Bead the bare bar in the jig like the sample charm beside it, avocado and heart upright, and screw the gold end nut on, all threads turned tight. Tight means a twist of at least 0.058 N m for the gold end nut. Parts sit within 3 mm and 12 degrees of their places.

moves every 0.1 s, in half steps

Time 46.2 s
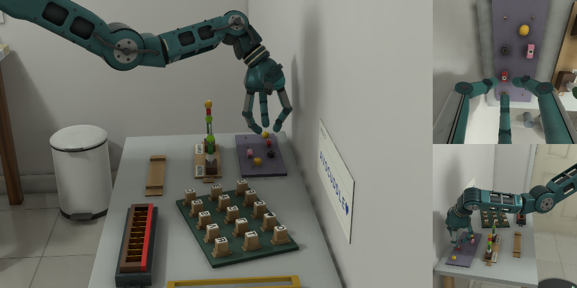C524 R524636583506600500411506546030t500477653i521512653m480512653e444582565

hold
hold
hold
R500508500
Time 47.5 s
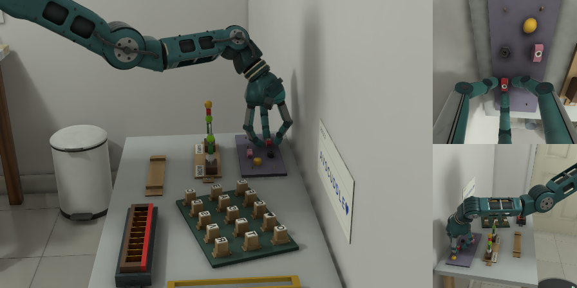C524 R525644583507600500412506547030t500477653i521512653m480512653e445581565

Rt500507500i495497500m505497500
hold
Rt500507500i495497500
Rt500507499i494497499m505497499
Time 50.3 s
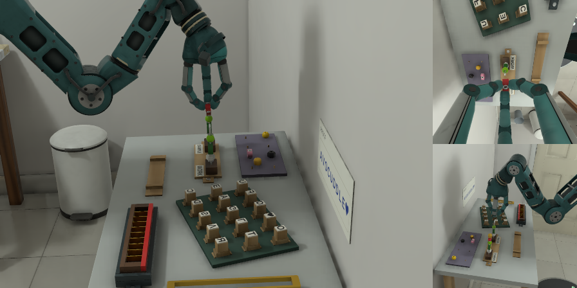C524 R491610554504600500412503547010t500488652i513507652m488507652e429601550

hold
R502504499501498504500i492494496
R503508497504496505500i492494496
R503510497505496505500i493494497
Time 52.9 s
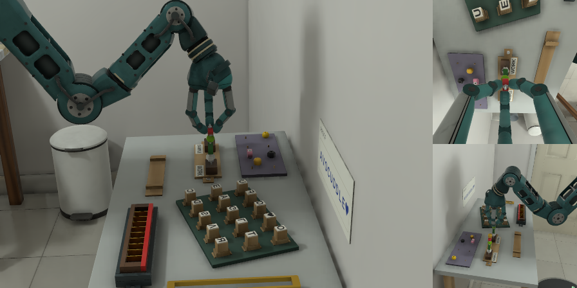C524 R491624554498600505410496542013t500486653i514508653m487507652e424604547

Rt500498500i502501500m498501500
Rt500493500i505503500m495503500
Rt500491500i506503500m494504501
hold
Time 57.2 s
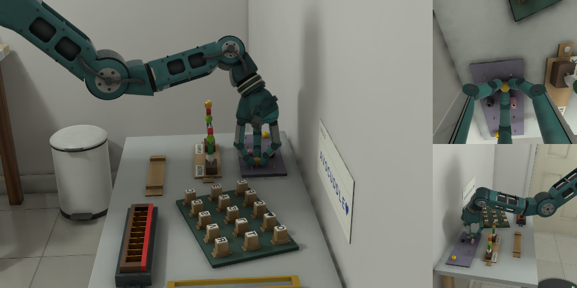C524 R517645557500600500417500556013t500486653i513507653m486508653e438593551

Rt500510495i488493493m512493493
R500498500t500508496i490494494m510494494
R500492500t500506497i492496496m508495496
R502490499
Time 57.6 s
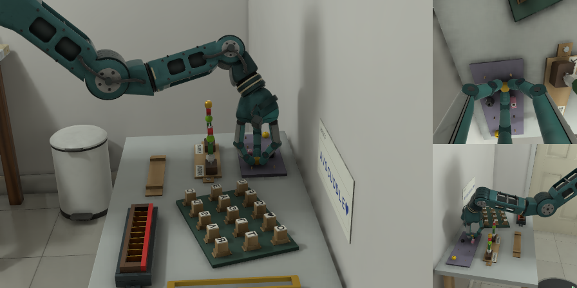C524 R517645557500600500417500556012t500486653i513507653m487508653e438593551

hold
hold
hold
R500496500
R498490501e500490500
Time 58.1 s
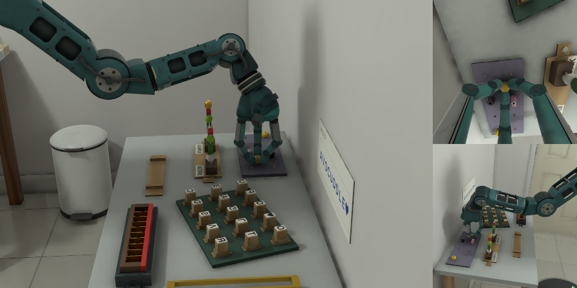C524 R517644557500600500417500556013t500486653i513507653m487508653e439593551

R500478500e500478500
R500466500e500464500
R500456500e500458500
R500446500e500454500
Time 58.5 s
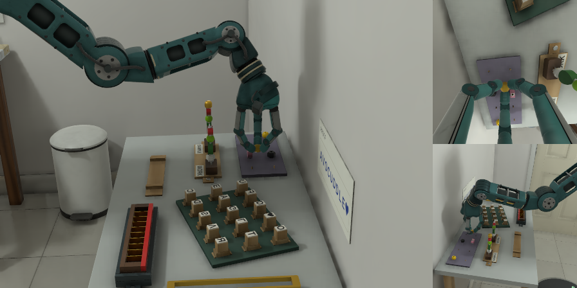C524 R517636557500600500417500556013t500486653i513507653m487508653e439586551

R500446500e501456502
R500454500e500458500
R498460501e500458500
R500458500e500456500
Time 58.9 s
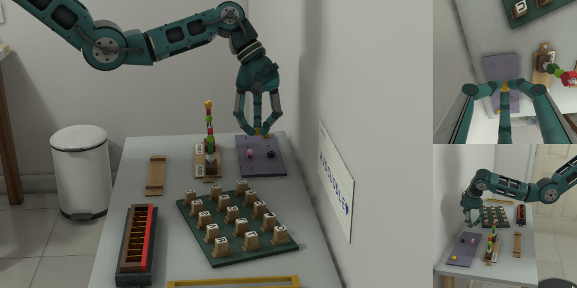C524 R517626557500600500417500556013t500486653i513507653m487508653e439577551

R500456500e500456500
R500456500e500456500
R500456500e500456500
R500458500e500456500
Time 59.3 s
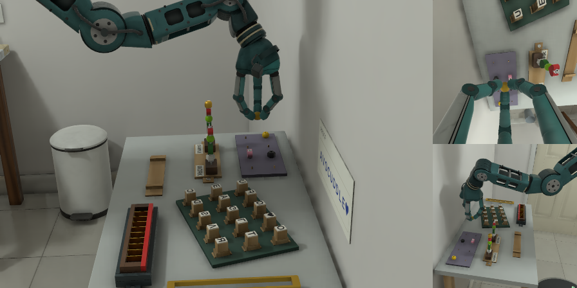C524 R517617557500600500417500556013t500486653i513507653m487508653e439568551

R500458500e500458500
R500458500e500458500
R500458500e500458500
R500458500e500458500
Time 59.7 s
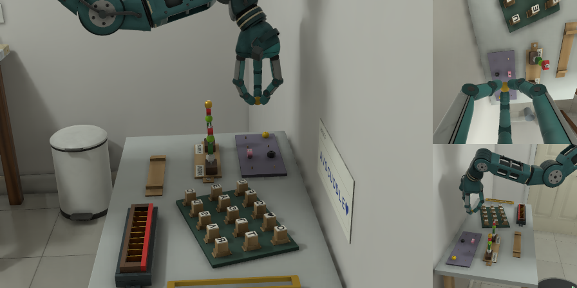C524 R517608557500600500417500556013t500486653i513507653m487508653e439559551

R499458498e500458500
R499458498e500458500
R498458501e500458500
R498462501e498458501
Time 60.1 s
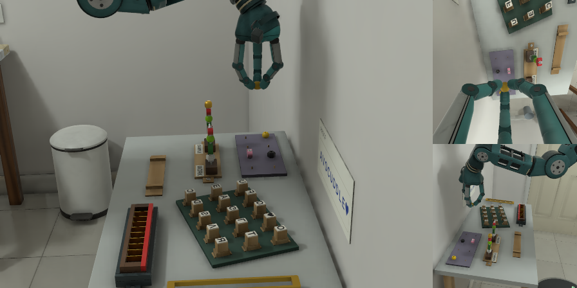C524 R517599557500600500417500556013t500486653i513507653m487508653e439551551

R500472500e498460501
R500484500e500474500
hold
hold
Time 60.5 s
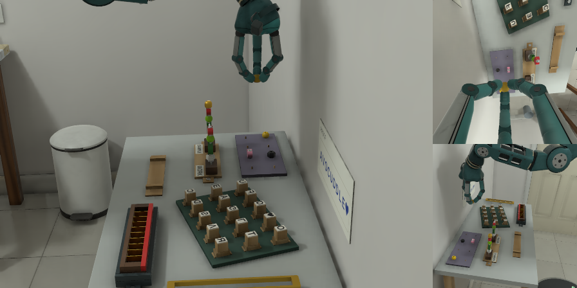C524 R517597557500600500417500556013t500486652i513507653m487508653e439545551

hold
hold
R489506499
R478514496
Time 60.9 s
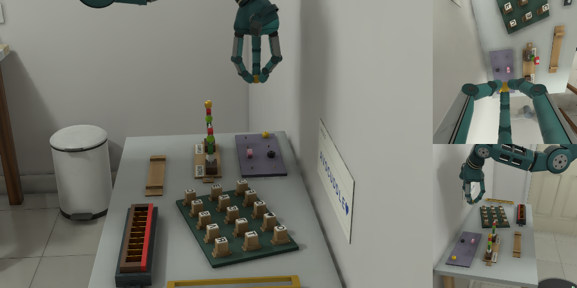C524 R516598557500600500417500556013t500486652i513507653m487508653e438546551

R469520494500492500500
R467520495500482500500
R465524493500472500500
R462526492500466500500
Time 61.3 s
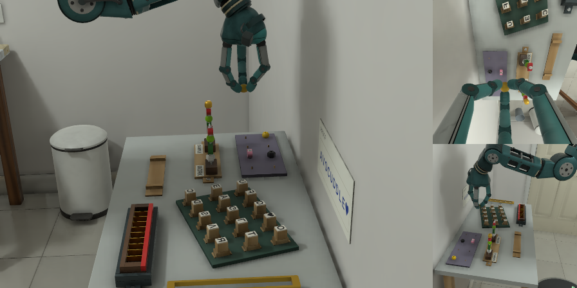C524 R509602556500600500410500543013t500486652i513507653m487508653e430552549

R460526490500462500500
R460526490500462500500
R460526492500462500500
R461524494500464500500
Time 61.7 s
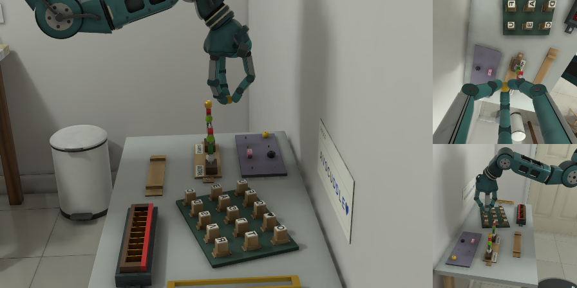C524 R500608554500600500401500517013t500486652i513507653m487508653e420559545

R459524493500470500500
R458524491500480500500
R462520492500490500500
R469516494
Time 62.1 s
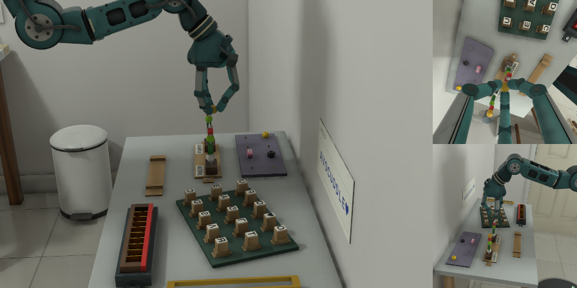C524 R492612553501600500400501504013t500486652i513507653m487508653e411563542

R482508497
R494504500i492495495m508494495
hold
hold
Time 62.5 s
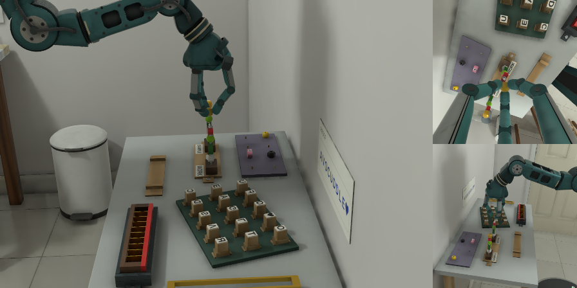C524 R491613552500600500400500504012t500486652i513507652m487508652e409564542

R502508499i492495496m508494496
R502516499i492495496m508494496
R500518500i492495496m508494496
R500514500i492495496m508494496
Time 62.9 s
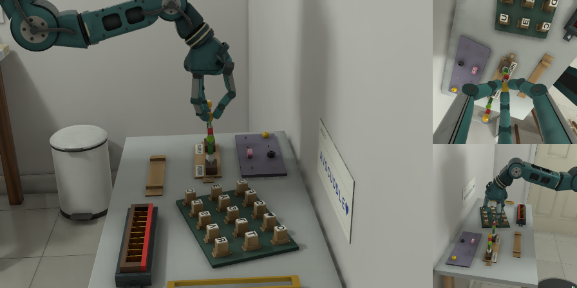C524 R491616552500600500400500504013t500486652i513507652m487508653e409564542

R500512500i492495496m508494496
R500510500i492495496m508494496
R500510500i492495496m508494495
R500510500i492495496m508494495
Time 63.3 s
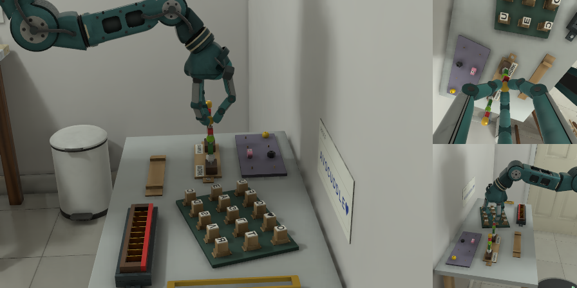C524 R491618552500600500400500504013t500486652i513507652m487508653e408564542

R500506500i492495496m508494495
R500502500i492495496m508494496
Ri492495496m508494496
Ri492495496m508494496
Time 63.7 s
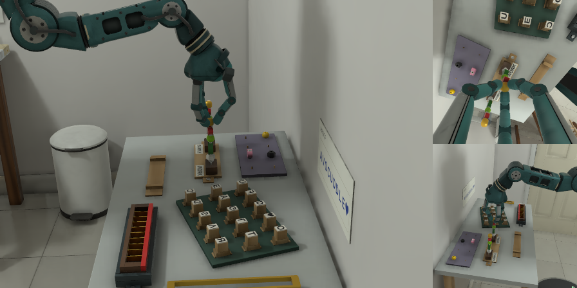C524 R491619552500600500400500504013t500486652i513507653m487508652e408564542

Ri492495496m508494496
Rt500507497i491494495m509493495
R500500500500504500500t500509496i489493494m511492494
R500500500500514500500i488492493m511492493
R500500500500532500500i488492493m511492493
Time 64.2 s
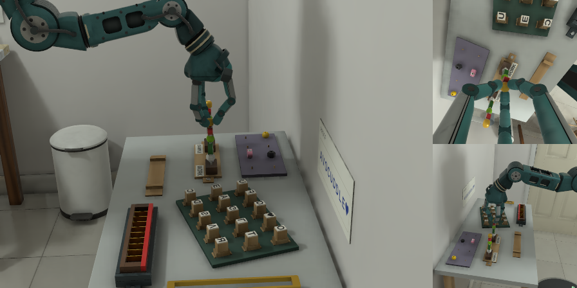C524 R491619552500600500401500511012t500486652i512507652m487508652e409564542

R500500500500552500500i489492493m511492493
R500500500500578500500i489492494m511492494
R501500502500600500500i489492494m511492494
R501500502500610500500t500509495i488492493m512491493
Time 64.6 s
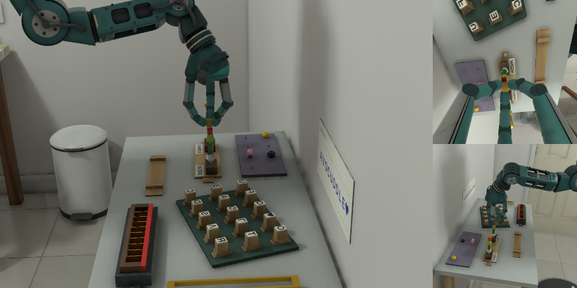C524 R491619552500600500424500565012t500486652i512507652m487508652e413562545

R502500501500612500500t500511495i486491492m514491492
R502500501500614500500t500512494i485490491m515490491
R502500499500614500500i484490490m516489490
R500500500500614500500t500512494i484490490m516489490
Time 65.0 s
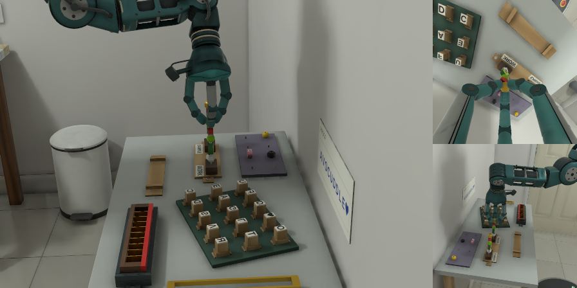C524 R491619552501600500494500600012t500486652i512507652m487507652e425555551

R500500500500614500500i484490490m516489490
R502500499499612502500i484490490m516489490
R502500499501612502500i484490490m516489490
R502500499500614500500i484490490m516489490
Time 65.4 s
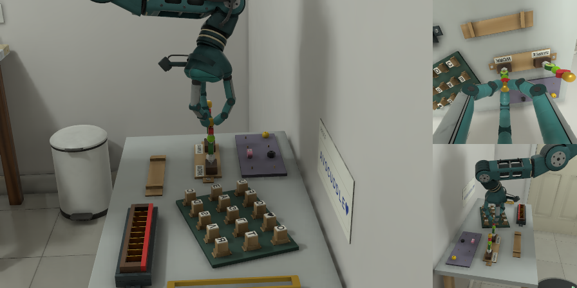C524 R491619553500600500568500573012t500486652i512507652m487507652e440544552

R499500498500614500500i484490490m516489490
R499500498500614500500i484490490m516489490
R499500498500612500500i484490490m516489490
R499500498500614500500i484490490m516489490
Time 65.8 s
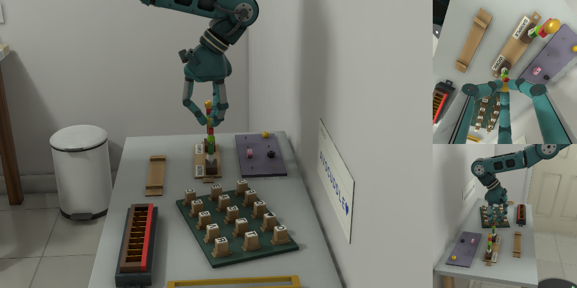C524 R491619553500600499600500501011t500486652i512507652m487507652e449535547

R499500498502614499500i484490490m516489490
R499500498502612499500i484490490m516489490
R499500498502612499500i484490490m516489490
R500500500500612500500i484490490m516489490
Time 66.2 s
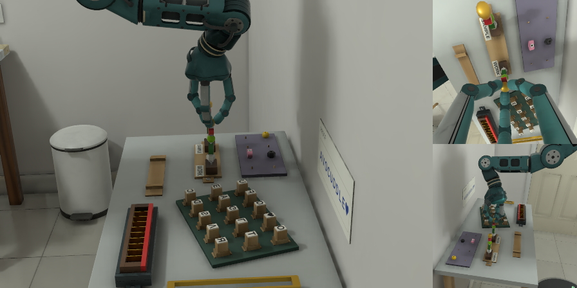C524 R492619552500600499570499428011t500486652i512507652m487507652e441544539

R498500501500614500500i484490490m515489490
R498500501502614499500i484490490m515489490
R498500499502614499500i485490490m515489490
R498500501500612500500i485490490m515489490
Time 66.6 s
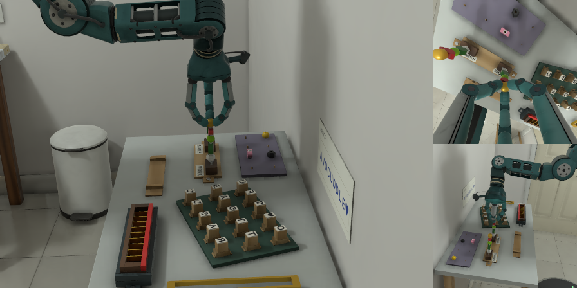C524 R491619552500600500496500400011t500486652i512507652m487507652e427556536

R498500501500612500500i485490490m515489490
R498500501500614500500i485490491m515489491
R498500501499614498500i485490491m515489491
R498500501499612498500t500513494i485490491m515489491
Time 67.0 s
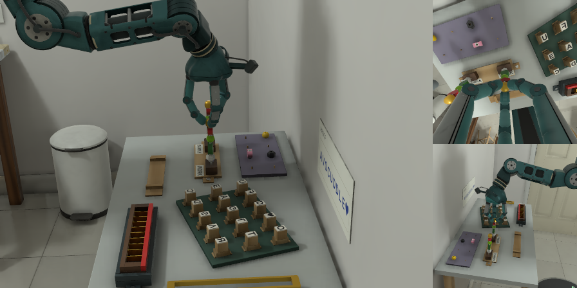C524 R491619552500600500425499434011t500486652i512507652m487507652e413562538

R499500502499604498500i485490490m515489490
R501500502501568498500i485490490m515489490
R502500501501528498500i485490490m515489490
R502500499500506500500t500511494i487491492m513490492
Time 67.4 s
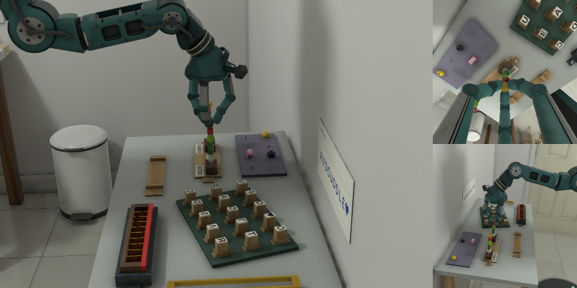C524 R491619552501600500405501469011t500486652i512507652m487507652e408564540

R500500500t500509496i490492494m511492494
Ri489492494m511492494
Ri489492494m511492494
Ri489492494m511492494
Rt500505498i494496497m506495497
R498500501500498500500t500501500i499500500m501500500
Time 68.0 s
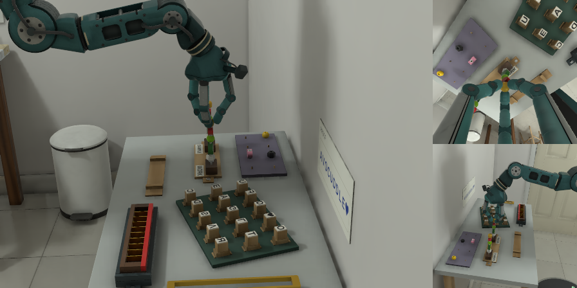C524 R491619552500600500405500469013t500486653i513507653m487508653e409564540

R498502501501490502500t500499500i501500500m499500500
R498502499501480502500t500498500i501501500m499501500
R498502499500460500500t500498499i502501499m498501499
R500502500500428500500t500497499i502501499m498501499
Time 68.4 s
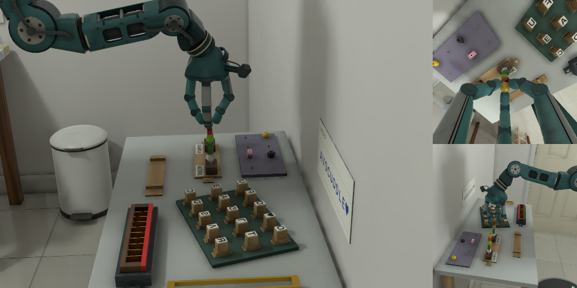C524 R491620552500600500414500449017t500483653i515508652m485509652e409564539

R502502499500404500500t500495500i504502500m496503500
R504500499500394500500m497502500
R502500499500392500500t500497500
R502498499500390500500
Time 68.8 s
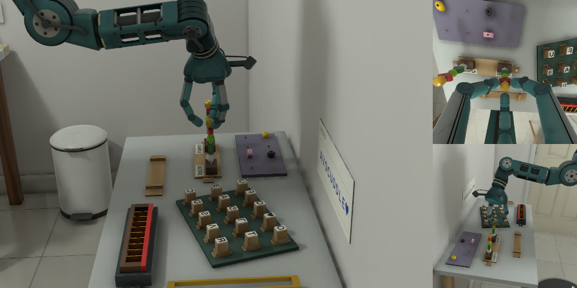C524 R491620552500600499472499404025t500479653i518510653m482511652e418560537

R502498499502392499500
R502498499502392499500
R500500500500392500500
R500500500500390500500
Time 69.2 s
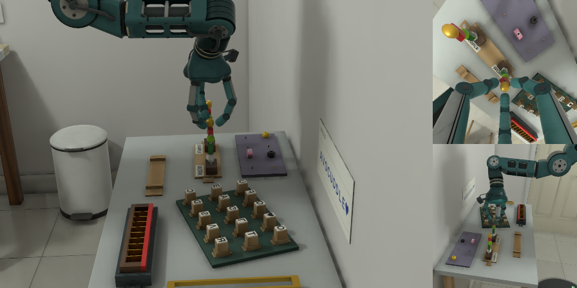C524 R491620552501600500547499412025t500479652i518510653m482511652e432552537

R501500502501392502500
R501498502499392502500
R501498502498392501500
R501500502500392500500
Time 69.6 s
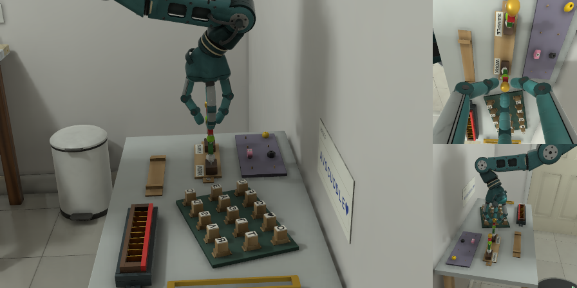C524 R491620552500600500595499470025t500479652i518510653m482511652e445540541

R499500502500392500500
R498498501500392500500
R498500501500392500500
R500500500500392500500
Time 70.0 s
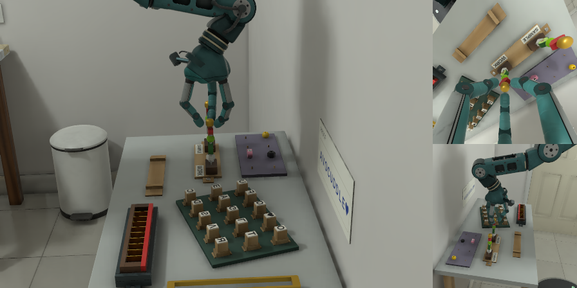C524 R491620552501600501589499545025t500479652i518510653m482511652e447537548

R500500500498392501500
R500500500498392501500
R498500501500392500500
R498500501500392500500
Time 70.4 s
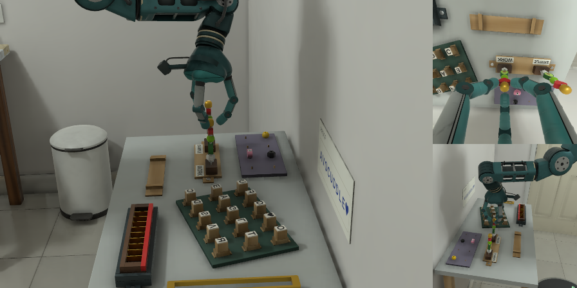C524 R491620552500600501532499595025t500479652i518510653m482511652e436547552

R498500501500392500500
R498500501500392500500
R498502499499392498500
R498502499499392498500
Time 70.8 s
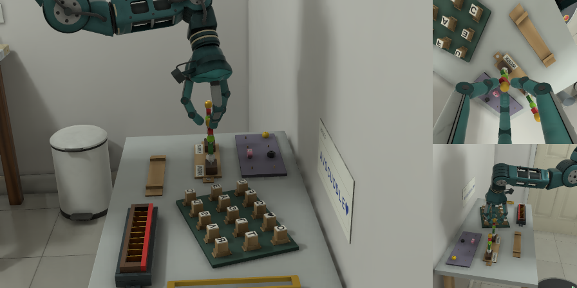C524 R491620552500600501457499590025t500479652i518510653m482511652e422557550

R498500499500392500500
R499500498500392500500
R499500498500392500500
R500502500499392498500
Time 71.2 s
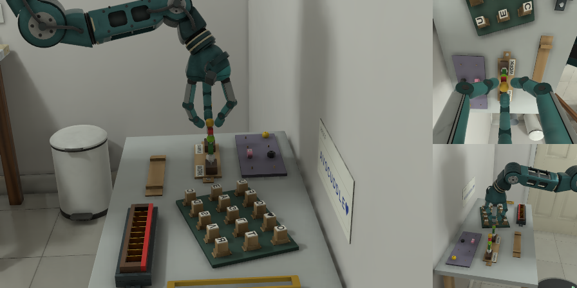C524 R491620552499600500406499534025t500479652i518510653m482511652e411563544

R502500499499412498500
R501500498499452498500
hold
hold
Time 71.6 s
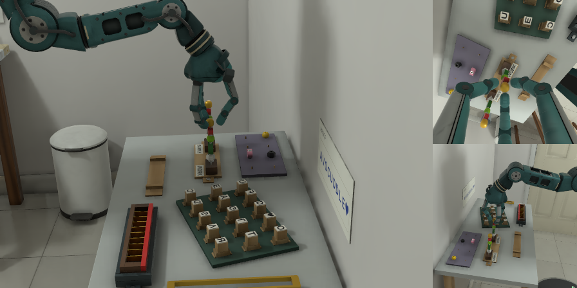C524 R491620552500600500400500504025t500479652i518510653m482511652e408564542

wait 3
R498500501
hold
R498500501
hold
hold
Rt500502500i498499500m501499500
Rt500505500i495497500m504498500
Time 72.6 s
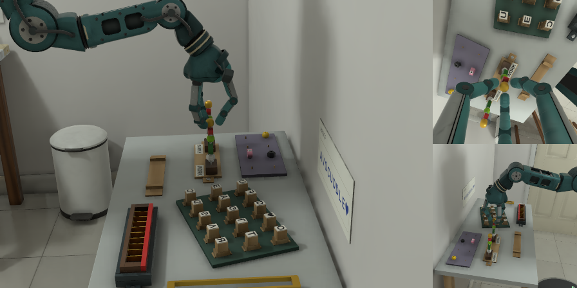C524 R491620552500600500400500504024t500480652i517510653m482510652e408564542

R500500500500502500500
Rt500505500i495497500m504498500
R500500500500502500500t500505500i495497499m504498500
R500500500500504500500t500505500i495497499m504498500
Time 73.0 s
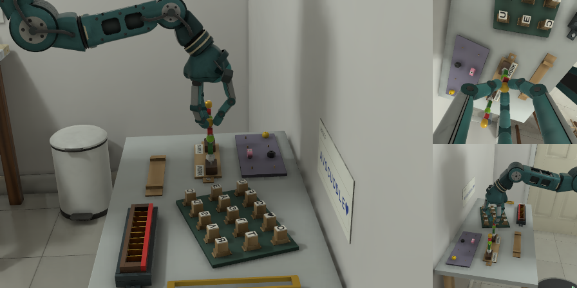C524 R491620552500600500400500506015t500485653i513507653m485508653e408564542

Rt500502499i496497498m503498499
R500500500500508500500t500507496i489494494m510495494
R500502500500526500500t500512493i484491489m515491490
R500500500500550500500t500513493i483490489m516491490
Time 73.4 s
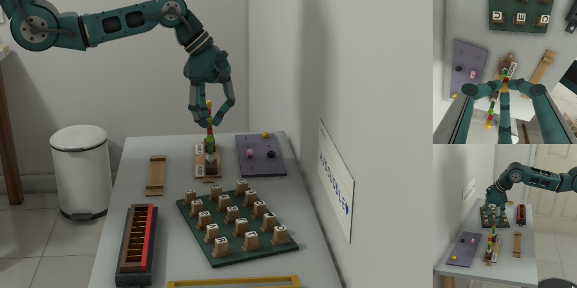C524 R491620552500600500402500519012t500486652i512507652m487508652e408564542

R500500500500578500500
R500500500500600500500
R501500502500612500500
R502500501500614500500
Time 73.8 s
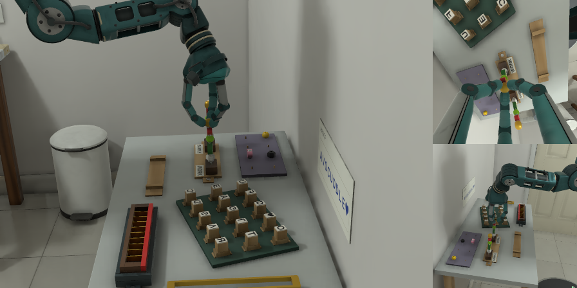C524 R490620552500600500438500578012t500486652i512507652m487508652e415561547

R502500501500614500500
R502500499500614500500
R500500500500612500500
R500500500501614502500
